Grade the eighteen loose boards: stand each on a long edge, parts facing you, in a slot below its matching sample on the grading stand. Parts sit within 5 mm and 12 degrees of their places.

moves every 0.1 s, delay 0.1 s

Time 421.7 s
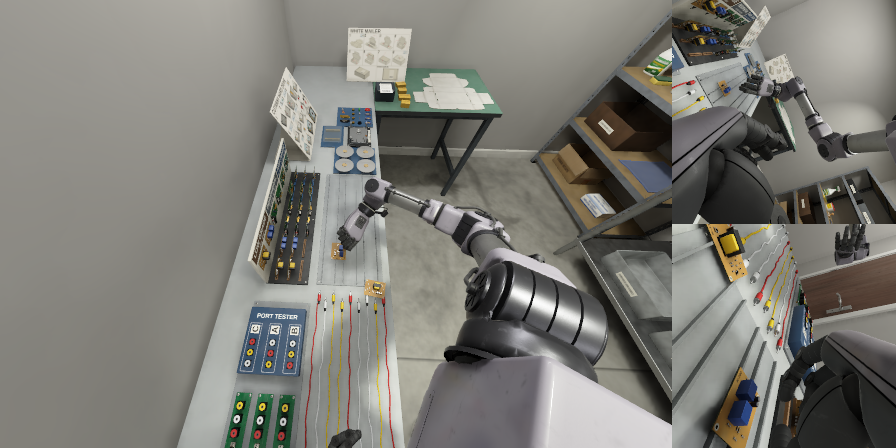C557 R506684352437578498489489401010t515529608i522564610m505544575r489540566l473538559e588621323 L513640209592478532528481406096t515512623i526395624m505394625r484394622l460398603e525622110 E443557

hold
hold
R499503498t500499500i500502500
R498505496t500495500i500505500
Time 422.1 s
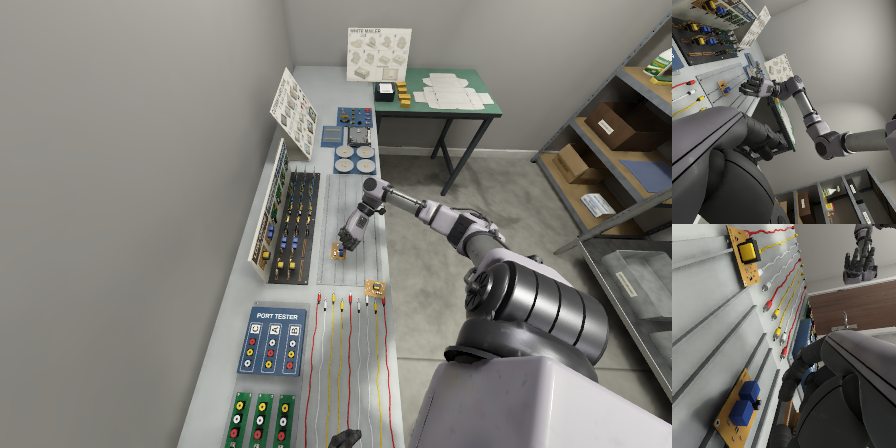C557 R506685352436576496495490401010t515529608i522564610m505544575r489540566l473538559e587622322 L513640209592478532528481406096t515512623i526395624m505394625r484394622l460398603e525622110 E443557

R498506494t500492501i501508500
R498505494t500491501i501510500
R498505495t500489502i501510502
R498505495t500492503i501508504
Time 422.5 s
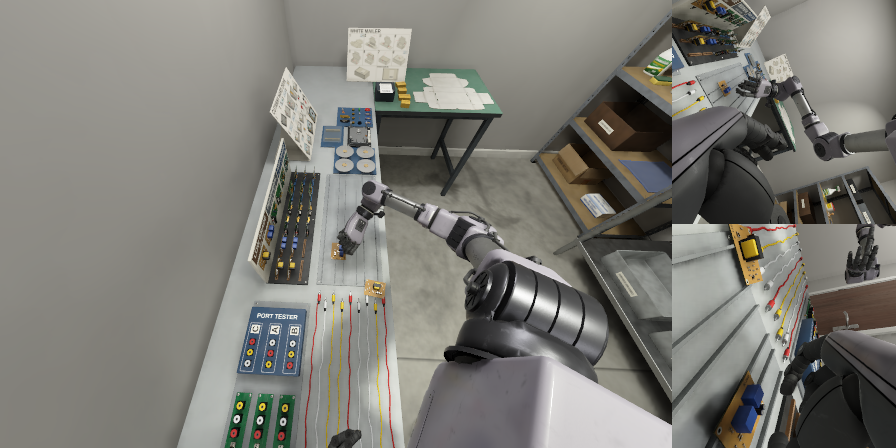C557 R506687349436577496495490401022t515521609i523572610m505544575r489540566l473538559e587624321 L513640209592478532528481406096t515512623i526395624m505394625r484394622l460398603e525622110 E443557

R498505494t500495502i500504503
R498507494
R499510496
R499513498
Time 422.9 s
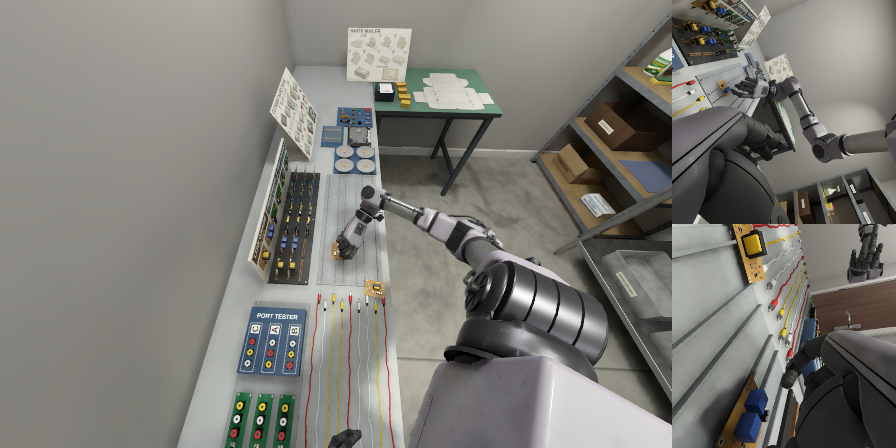C557 R505690347436577496495490401034t515513612i524580613m505544575r489540566l473538559e586626319 L513640209592478532528481406096t515512623i526395624m505394625r484394622l460398603e525622110 E443557

R500513500
R500512500
hold
R500502500
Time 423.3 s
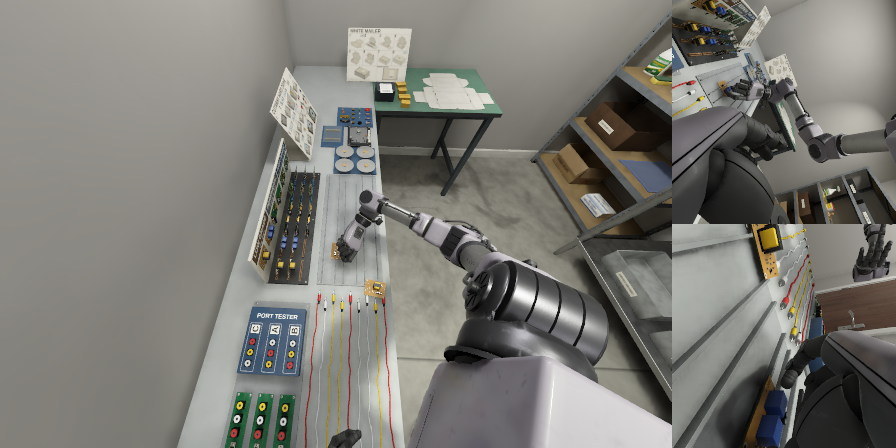C557 R505695346436576496494490401034t515513612i524580613m505544575r489540566l473538559e583629317 L513640209592478532528481406096t515512623i526395624m505394625r484394622l460398603e525622110 E443557

hold
R500500500
Rt500502498i500499498
Rt501505497i500495497
Rt500505497
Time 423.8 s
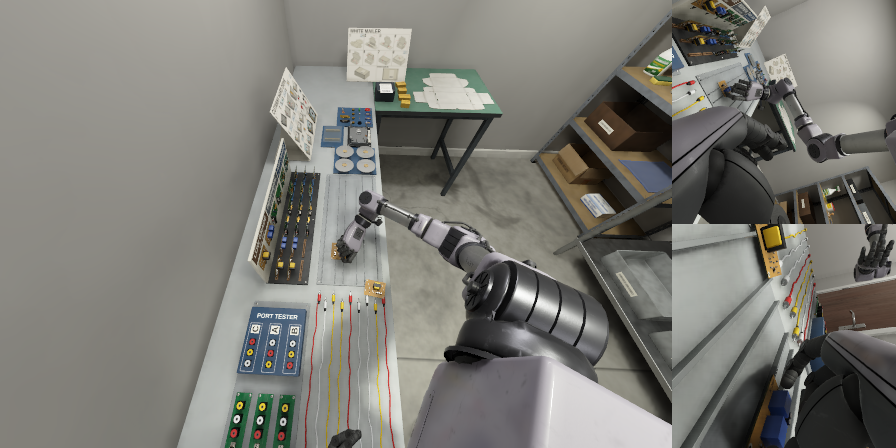C557 R504696346436577496495490401033t515514611i524579613m505544575r489540566l473538559e583629317 L513640209592478532528481406096t515512623i526395624m505394625r484394622l460398603e525622110 E443557

Ri500496498
Rt500504499i500497499
Rt500505500
Rt500504500i500497499m500500499
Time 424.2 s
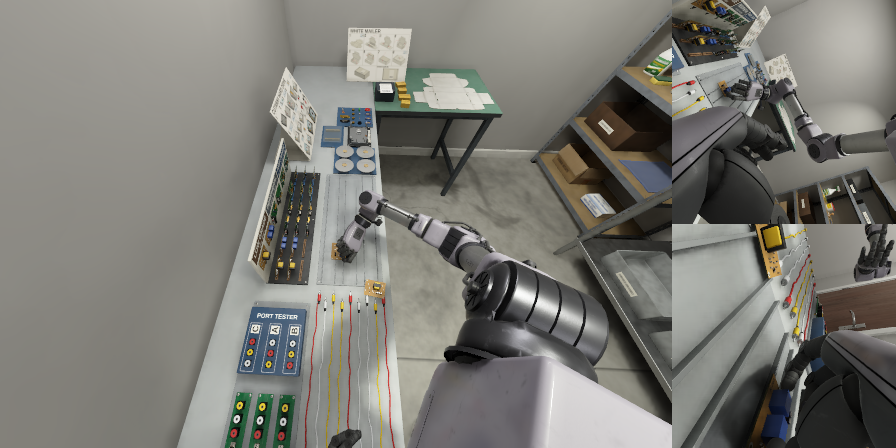C557 R504696346436577496494490401026t515518608i523575610m505544575r489540566l473538559e583629317 L513640209592478532528481406096t515512623i526395624m505394625r484394622l460398603e525622110 E443557

Rt501506499i500494498m500500497r500500497l500500498
Rt501508498i499491497
Rm500500497r500500497l500500497
Rt501508498m500500497r500500497
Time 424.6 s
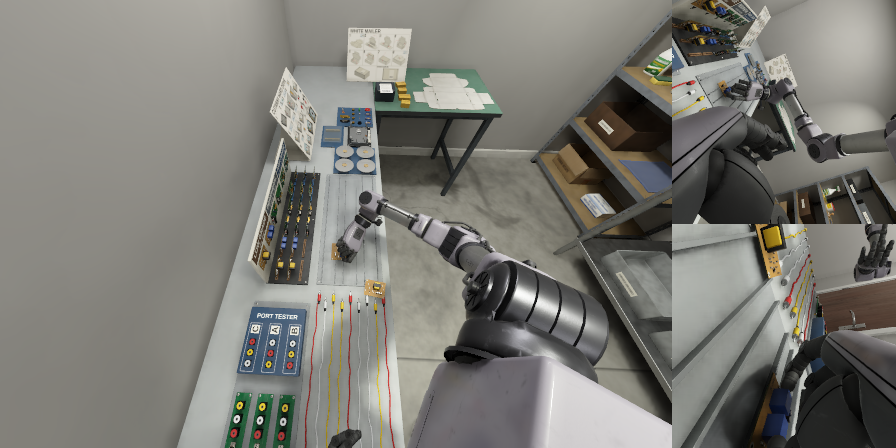C557 R504696346436577496494490401024t515520609i523574609m505544572r489540563l473538558e583629317 L513640209592478532528481406096t515512623i526395624m505394625r484394622l460398603e525622110 E443557

Rm500500497l500500498
Rm500500497r500500497l500500498
R500499500
R500495500m500500497r500501497l500501498
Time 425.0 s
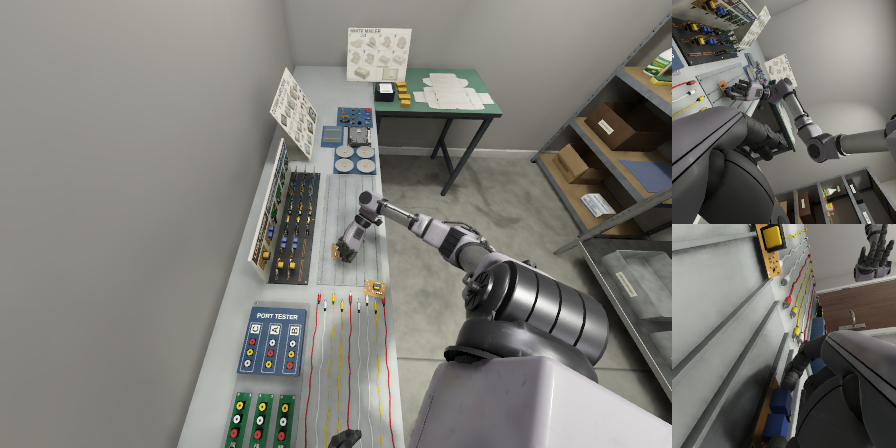C557 R504696346436577496494490401024t515520609i523573609m505544568r489540560l473538555e583629317 L513640209592478532528481406096t515512623i526395624m505394625r484394622l460398603e525622110 E443557

R500491500499502499500
R497488500497510495500m500500497r500501498l500501498
R493487499495519491500
R489486499492528488500
